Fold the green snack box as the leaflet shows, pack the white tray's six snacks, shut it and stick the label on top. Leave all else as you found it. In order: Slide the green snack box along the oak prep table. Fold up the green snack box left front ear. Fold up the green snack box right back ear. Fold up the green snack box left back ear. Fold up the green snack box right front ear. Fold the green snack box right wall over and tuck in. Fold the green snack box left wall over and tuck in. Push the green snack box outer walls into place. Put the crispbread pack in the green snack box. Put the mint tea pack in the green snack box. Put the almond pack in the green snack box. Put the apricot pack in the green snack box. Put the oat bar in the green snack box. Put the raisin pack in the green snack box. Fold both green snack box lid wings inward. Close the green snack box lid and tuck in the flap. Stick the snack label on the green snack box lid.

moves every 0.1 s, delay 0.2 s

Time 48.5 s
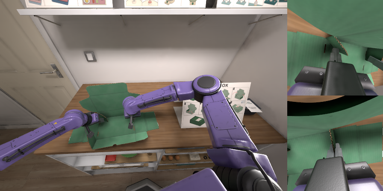C543 R480642346495596528599500517007e560556323 L429640341523583551593465515000e373578242 E482543

L500492488501500508540e497495495
L495483470500500513539e492489485
L488475458500500517500e488487475
L481472456500499518500
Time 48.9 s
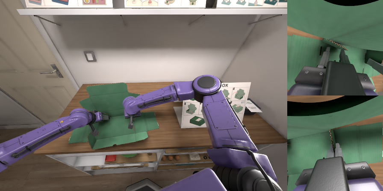C543 R480641346495596528599501517007e560556323 L431639342517583553594471515042e375578246 E482543

L476479463500499519500
L475490473499499519500
L482498485499499514500
L489501493
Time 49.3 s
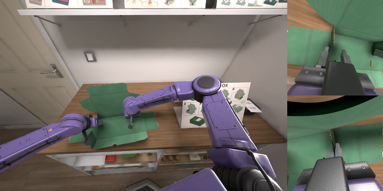C543 R480642346495596528599501517007e560556323 L426631329500584554598490516042e371574238 E482543

hold
hold
hold
L500501501
